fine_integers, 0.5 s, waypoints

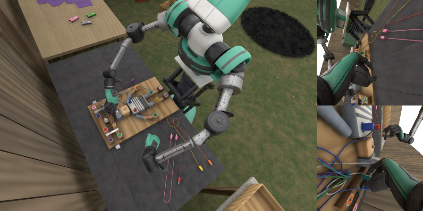R 625 -52 47, 70 16 -69, -22 98 1, 8, tips 22 30 125, 21 63 126, 4 44 116, -9 33 67, -20 34 60. L 518 256 67, 17 -41 -90, 92 39 0, 9, tips 21 -30 124, 21 -63 125, 5 -44 116, -9 -33 67, -20 -34 60. Base. Camera 671 409 928, -34 -33 -88, -83 55 12
62500,-5250,4728,-2540,23237,1199,848,2172,3004,12484,2122,6310,12570,443,4394,11619,-914,3256,6691,-1974,3406,6015,51821,25576,6692,15132,22826,-3514,888,2148,-2999,12447,2102,-6340,12503,455,-4434,11588,-887,-3286,6684,-1967,-3445,6023,0,0,0

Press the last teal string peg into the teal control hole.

62651,-5029,3164,-2592,23370,1185,1558,2159,3021,12483,2170,6256,12571,774,5936,12413,-937,3255,6682,-1909,3421,6023,51968,25603,6593,15134,22838,-3533,926,2177,-2958,12445,2104,-6346,12502,454,-4441,11587,-885,-3286,6753,-1905,-3455,6015,0,1,4
